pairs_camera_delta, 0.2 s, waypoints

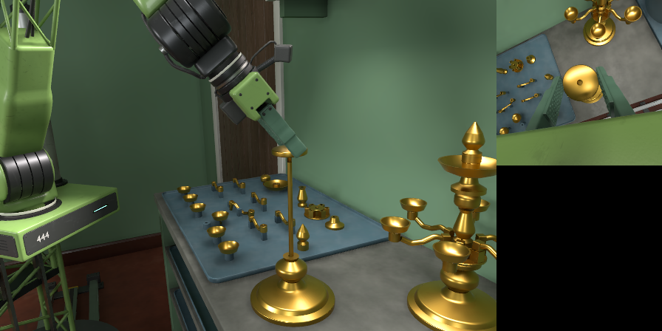R 72 -28 618, 64 70 31, 21 23 -95, 54. Base. Camera 1170, -5 -97 -25

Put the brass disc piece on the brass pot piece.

position x=+0 y=+9 z=+3 rotation rx=+0.0 ry=+0.0 rz=+0.0 grip=-11 | base forward=+0 left=+0 turn_left=+0.0
